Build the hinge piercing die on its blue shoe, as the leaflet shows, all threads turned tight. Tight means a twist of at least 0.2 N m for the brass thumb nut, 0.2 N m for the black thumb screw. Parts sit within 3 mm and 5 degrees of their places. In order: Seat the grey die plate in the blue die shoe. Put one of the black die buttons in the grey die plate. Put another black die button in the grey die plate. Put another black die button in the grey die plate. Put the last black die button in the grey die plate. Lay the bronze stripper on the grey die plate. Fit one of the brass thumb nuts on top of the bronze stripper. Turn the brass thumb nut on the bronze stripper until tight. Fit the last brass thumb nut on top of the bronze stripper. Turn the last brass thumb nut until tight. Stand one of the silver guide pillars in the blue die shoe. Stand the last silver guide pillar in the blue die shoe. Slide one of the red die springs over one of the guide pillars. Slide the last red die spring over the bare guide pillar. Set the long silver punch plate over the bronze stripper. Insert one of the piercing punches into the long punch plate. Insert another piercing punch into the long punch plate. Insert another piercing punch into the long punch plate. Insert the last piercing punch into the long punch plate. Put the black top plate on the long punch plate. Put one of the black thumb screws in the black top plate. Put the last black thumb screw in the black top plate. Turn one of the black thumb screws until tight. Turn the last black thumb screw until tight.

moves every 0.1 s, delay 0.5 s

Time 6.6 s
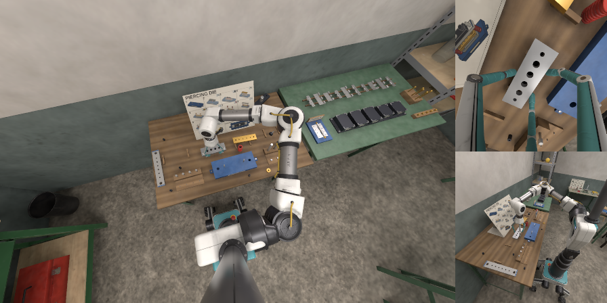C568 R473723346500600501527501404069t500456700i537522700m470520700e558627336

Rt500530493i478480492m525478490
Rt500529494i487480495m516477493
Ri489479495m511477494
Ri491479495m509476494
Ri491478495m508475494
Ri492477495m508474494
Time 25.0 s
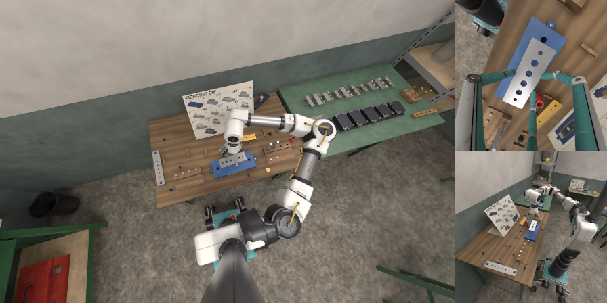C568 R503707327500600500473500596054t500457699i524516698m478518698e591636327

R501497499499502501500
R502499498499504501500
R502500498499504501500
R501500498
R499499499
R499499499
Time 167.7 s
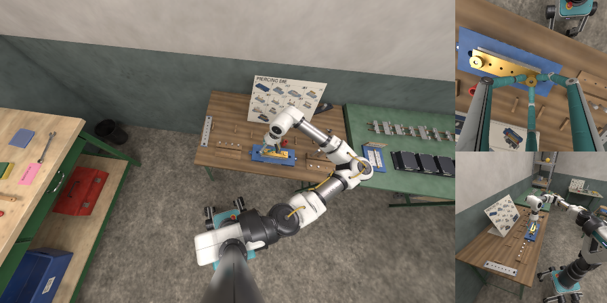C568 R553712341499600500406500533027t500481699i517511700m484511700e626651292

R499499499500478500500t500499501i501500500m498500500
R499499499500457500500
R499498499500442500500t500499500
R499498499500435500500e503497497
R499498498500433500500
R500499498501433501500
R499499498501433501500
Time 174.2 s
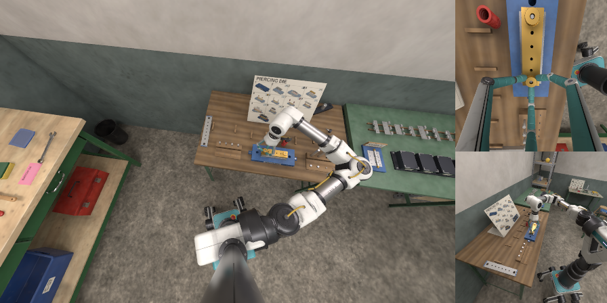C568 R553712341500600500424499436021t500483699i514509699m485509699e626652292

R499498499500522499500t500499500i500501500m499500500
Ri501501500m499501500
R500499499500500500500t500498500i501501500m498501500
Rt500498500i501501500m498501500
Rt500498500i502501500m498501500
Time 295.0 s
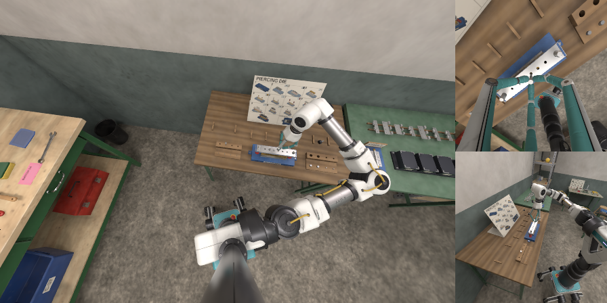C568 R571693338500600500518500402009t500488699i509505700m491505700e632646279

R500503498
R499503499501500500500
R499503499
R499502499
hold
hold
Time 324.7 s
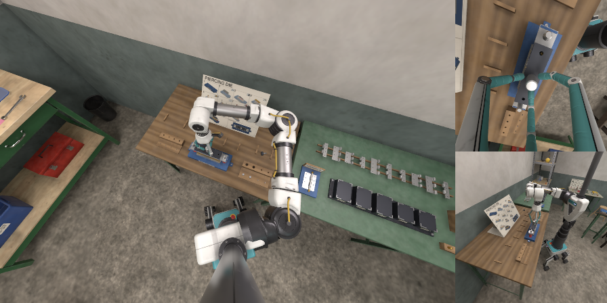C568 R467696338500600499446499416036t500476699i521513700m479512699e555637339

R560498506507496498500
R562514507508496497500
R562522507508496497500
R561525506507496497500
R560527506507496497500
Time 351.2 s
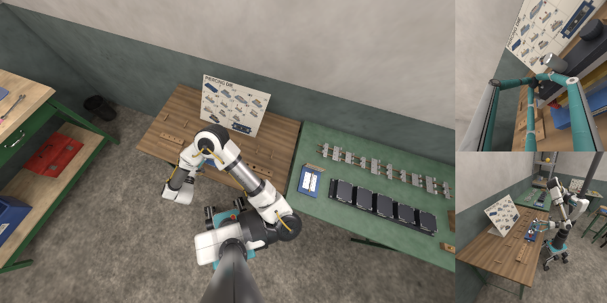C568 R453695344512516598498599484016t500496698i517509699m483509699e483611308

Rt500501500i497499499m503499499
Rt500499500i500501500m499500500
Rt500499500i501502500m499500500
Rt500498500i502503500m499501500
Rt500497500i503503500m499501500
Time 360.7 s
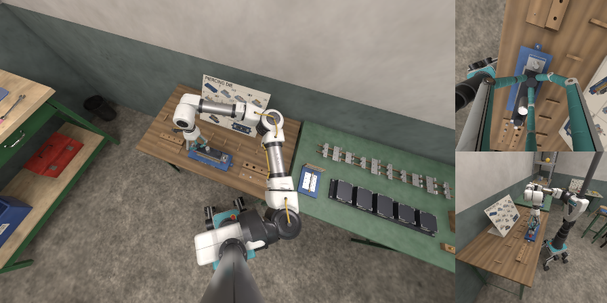C568 R452699344500600500558500581022t500484699i515508700m484509699e540635339

R500499498500567500500
R500499498500567500500
R499499498500567500500
R499498498500568500500
R499498498500568500500
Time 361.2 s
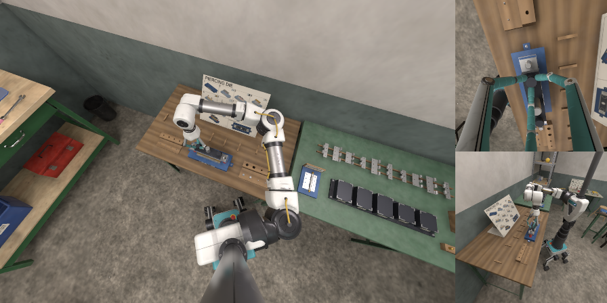C568 R452699344500600500596500528021t500484698i515508699m485509699e541633339

R499498498500568500500e500491498
R499499498500567500500
R499499498500567500500
R499499498500567500500
R498499499500568500500
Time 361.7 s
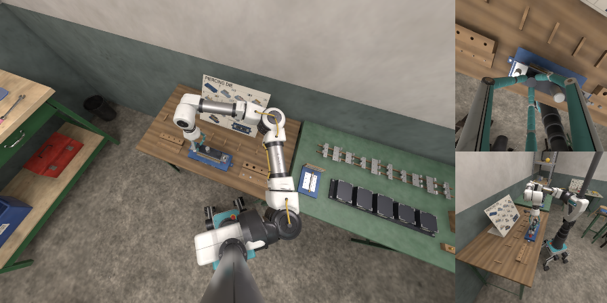C568 R452699344500600500570500429021t500484698i515508699m485509699e541631339

R498498498500568500500
R498498498500568500500
R498499498500568500500
R498499498500568500500i481494494m513491495
R498498499500564500500t500509498i486495496m510494497
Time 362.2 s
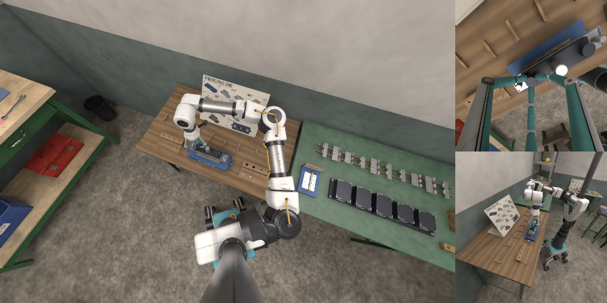C568 R452700344500600500481500402021t500484698i515507699m485509699e541629339

R498498499500544500500t500503499i495498499m504498499
R498498499500521500500t500499500i501500500m500501500
Ri501501500m499501500
R499499499t500499500i501502500m498501500
Rt500499500i501502500m498501500
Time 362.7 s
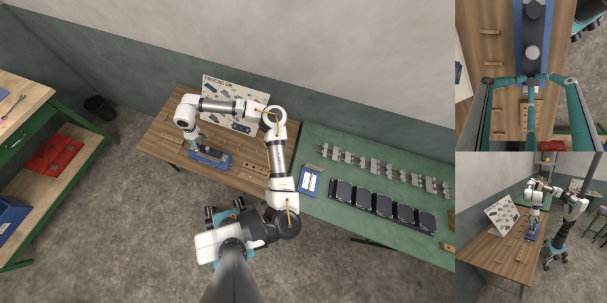C568 R452700344500600500408500461021t500483699i515507699m485508699e540626338

hold
Rt500500499
hold
R500499498500488500500
R499499498500467500500e500503501
R499499499500448500500
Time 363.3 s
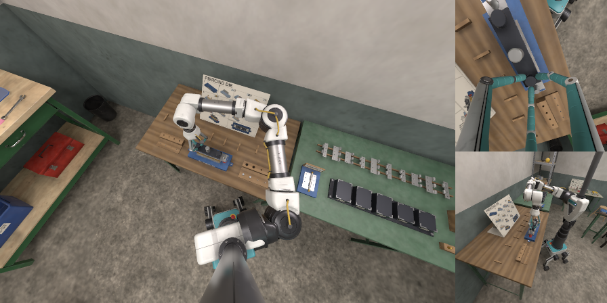C568 R452699344500600500402500478028t500480699i518509700m482510699e540625338

R499499499501437500500
R499499499501433500500
R500499498500432500500i502501500
R500499499500432500500t500500501
R500499499500432500500
R499499499500432500500t500499501i500501500m499501500
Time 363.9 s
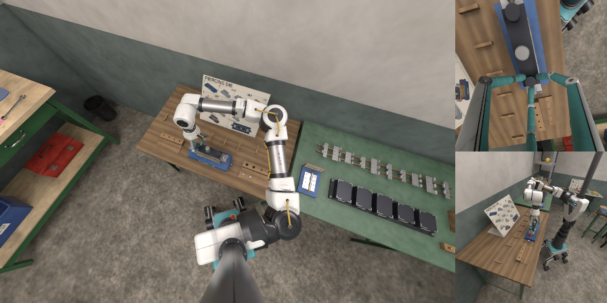C568 R452699344500600499418500443028t500480698i518509700m482510699e541626338

R499499499500432500500
R499499499500432500500t500499500e500505501
R499499498500432500500t500499500
R500499498501432500500
R499499498501431500500
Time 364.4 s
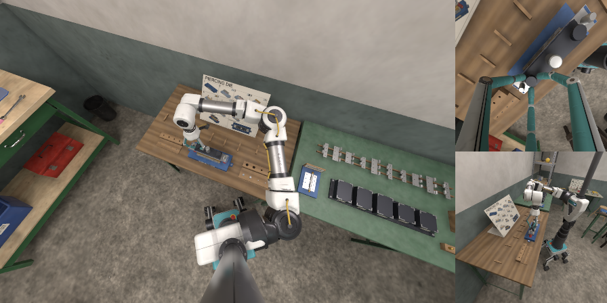C568 R452699344500600499501499400029t500480699i520510700m482510699e541630339

R499499499500431500500
R499499499500432500500
R499499499500432500500
R500499498500432500500
R500499499500432500500
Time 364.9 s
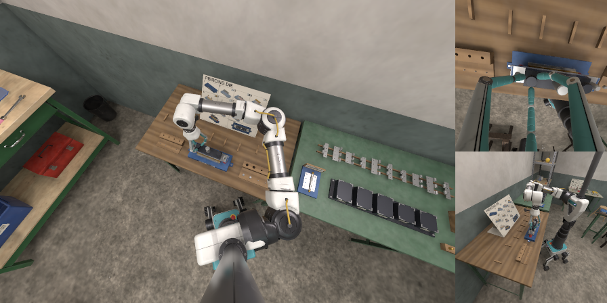C568 R452699344500600500584500446031t500478699i519511700m481511699e540632339

R500499499500432500500
R499499499500432500500e501503500
R499499499500432500500
R499499498500432500500
R499499498500432500500
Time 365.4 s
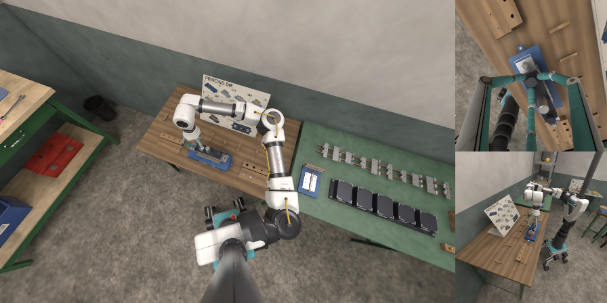C568 R452699344500600500592500540031t500478699i519511700m481511699e540635339

R499499499500431500500
R499499499500432500500
R500499499500432500500
R500499499500432500500
R500499499500443500500
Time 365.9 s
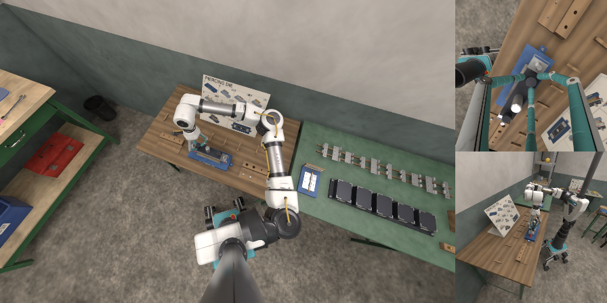C568 R452699344500600500518500598031t500478699i519511700m481511699e540637340

R499499499500464500500
hold
hold
Rt500504500i494497499m503498500
hold
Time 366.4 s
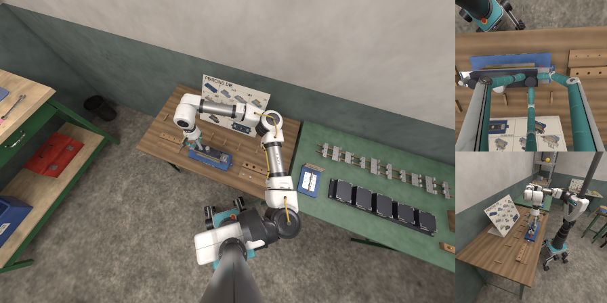C568 R452699344500600500428500569031t500478699i519511700m481511699e540639340

Rt500504500m503498500
Rt500499500i500501500m503498500
Rt500502499i498499499m502499499
Rt500507498i492495498m507496498
Rt500511497i488493496m510494496
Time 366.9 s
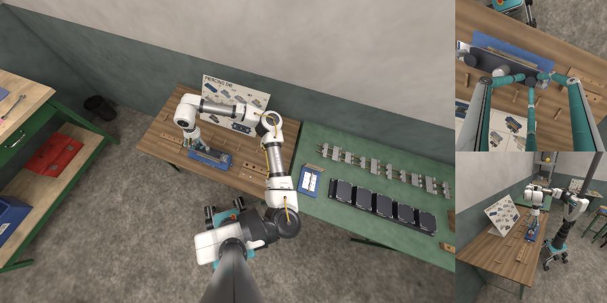C568 R452699344500600500414500552027t500480699i517509700m483510699e540639340

Rt500510497
R500499498500512500500i490494496
R500499498500533499500
R500499499500552499500
R499499499500563499500e500496500
R499499498500567500500t500508498i490493496m508492497
R499499498501569500500
R499499498500569500500
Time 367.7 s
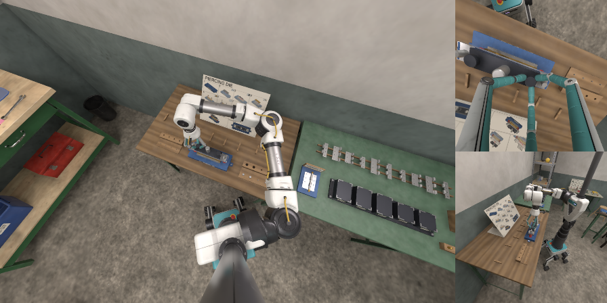C568 R452699344499600500418500557022t500482699i514508699m485510699e540639340

R499499498500569500500
R499499498500569500500i489493496m510491496
R499499498500569500500t500509497i487492495m511490495
R499499498500569500500t500511497i486491495m513489495e501494499
R499499498500568500500i485491494
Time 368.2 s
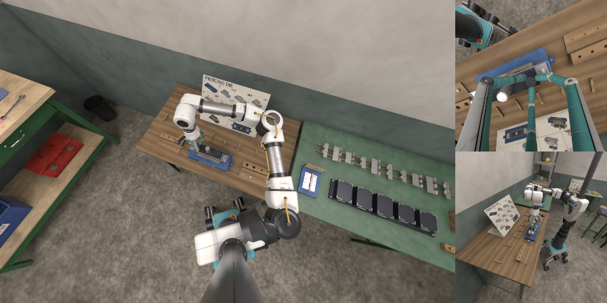C568 R452699344500600500505500600022t500482699i514508699m485510699e540636339

R499499498500568500500m513489494
R499499498500568500500m513488494
R498499498500569500500
R498499498500569500500
R498499498500569500500
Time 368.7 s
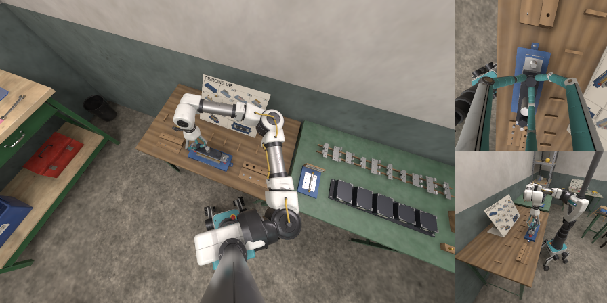C568 R452699344500600500586500551022t500483699i514508699m485510699e540635339

R498499498500569499500
R498499499500569499500e499493499
R498499499500569499500
R498499499501569500500
R498499499501569500500i484492494
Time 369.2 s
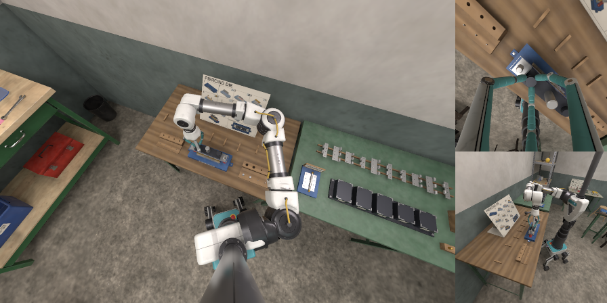C568 R452699344500600500594500465021t500483699i515508699m486510699e540633339

R498499499501569500500
R499499499500568500500
R499499499500568500500
R499499499500568500500i483493494m512489495e503492498
R499499499500569500500t500509497i485494495m510490496
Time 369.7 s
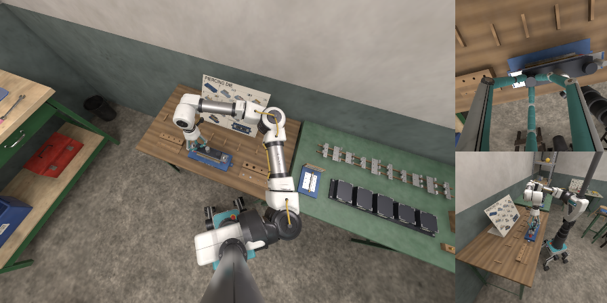C568 R452699344501600500522500402021t500483699i515508699m486510698e540629338

R499499499500569500500t500507498i488496496m507492497
R499499499500556500500t500504499i494498498m504496498
Rt500501500i500499500m501500500
R499499499500513500500t500499500i501500500m500501500
Rt500499500i501501500m499501500
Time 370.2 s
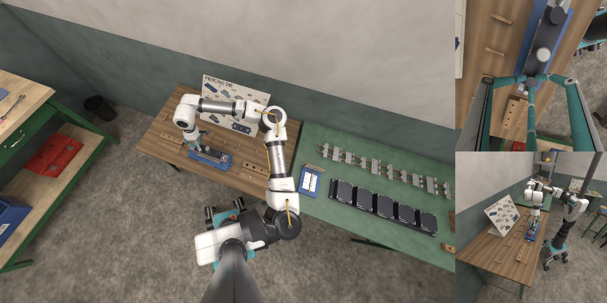C568 R452699344500600500431500428021t500482699i515508699m486509699e540626338

Rt500498500i501501500m498501500
Ri501501500
Rm499500500
Ri502501500
R500499499500496500500i502502500m499500500
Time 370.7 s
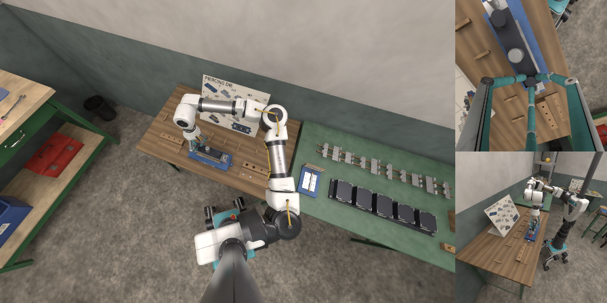C568 R452699344500600499402500479025t500480699i516508699m484510699e541625338

R500499499500478500500t500499500m498500500
R500499499500457500500
R499499499501441500500
R499499499500434500500
R499499499500432500500
R500499499500432500500
R499499498500432500500
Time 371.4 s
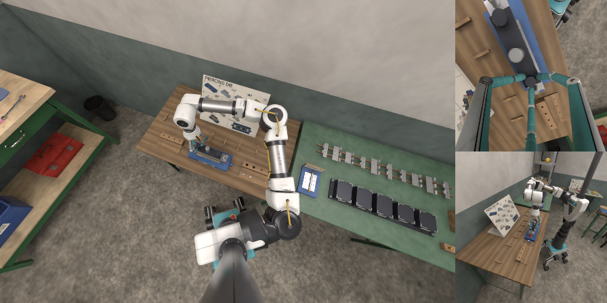C568 R452699344500600499406500466030t500478699i519511699m482511699e541626338

R499499498501432500500e501505501
R499499498501432500500
R499499499500432500500
R500499499500432500500
R500499499500432500500
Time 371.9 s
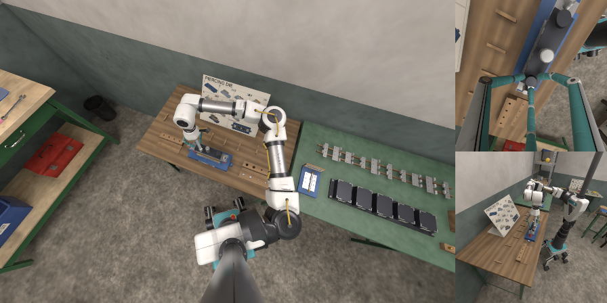C568 R452699344500600499472499404031t500478699i519511699m481511699e541630339

R499499499500432500500
R499498499500431500500
R499499498500431500500
R499500498500432500500
R500499499500432500500
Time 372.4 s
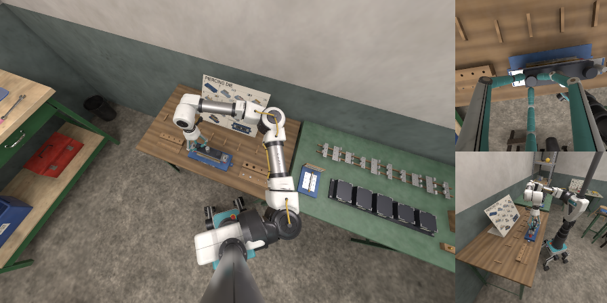C568 R452699344500600500572500430031t500478699i519511699m481511699e541632339

R500499499500432500500e501504501
R500499499500432500500
R499499499500432500500
R499499499500432500500
R499499498500432500500m500501501
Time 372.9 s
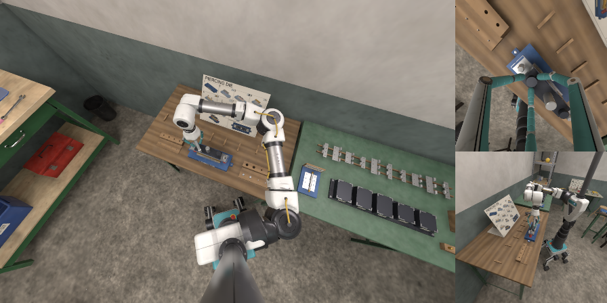C568 R452699344500600500599500512031t500478699i519511699m481511699e540635340

R499499498500432500500
R499499499500431500500
R500499499500431500500
R500499499500432500500e501503500
R500499498500432500500
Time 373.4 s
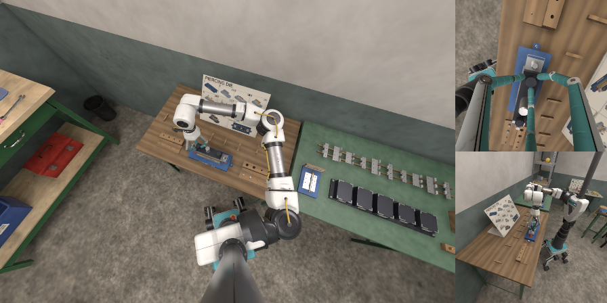C568 R452699344500600500545500589031t500478699i519511699m481510699e540636339

R499499498500436500500
R499499498500454500500
R499499499500475500500
hold
R499499499t500503500i498499500m503498500
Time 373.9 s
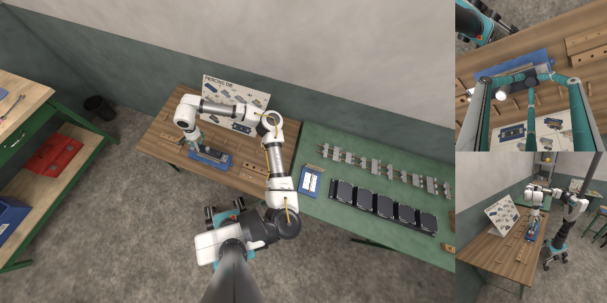C568 R452699344500600500451500587031t500478699i519511699m481511700e540638340

Rt500505500i496498500m505497500
Rm505497500
Rt500499500i496498500m505497500
Rt500499500i496498500m501499499
Rt500502500i499499500m503498499
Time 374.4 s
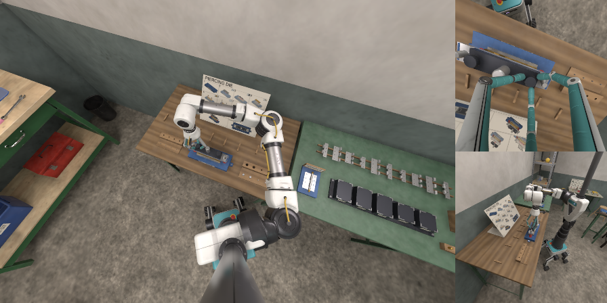C568 R452699344500600500415500552031t500478699i519511699m481511700e540639340

Rt500508498i493496497m509495496
Rt500511497i489494496m514492495
R500499499500503500500i489494496
R499499499500522500500
R499499499500543500500m512492496
R499499498500559500500
R499499498500566500500
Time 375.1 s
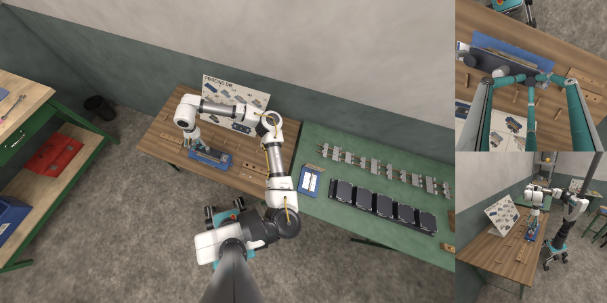C568 R452699344500600500415500552022t500481699i514508699m485509700e540639340

R499499498500568500500
R499499498500569499500e501493499
R499499498500569500500
R499499498500569500500
R499499498500569500500i488494496m513490495
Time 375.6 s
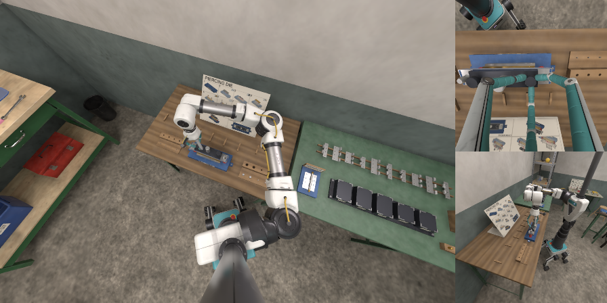C568 R452699344499600500466500594022t500482699i514508699m485509700e540638340

R499499498500569500500t500510497i486493495m515489494
R499499498500568500500t500511496i485492494m516488493
R499499498500568500500i484492494m517488493
R499499498500568500500
R499499498500569500500
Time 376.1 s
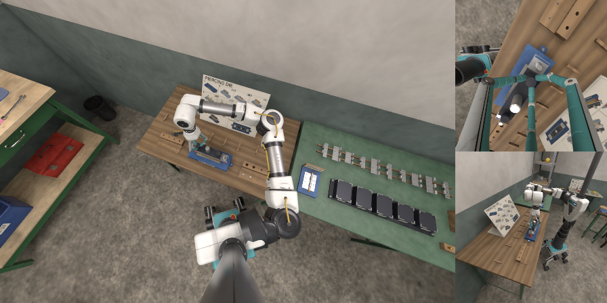C568 R452700344500600500560500580022t500482699i514509699m485510700e540636340

R499499498500569500500
R499499498500569500500e501493499
R498499499500569500500
R498499499500569500500
R498499499500569500500
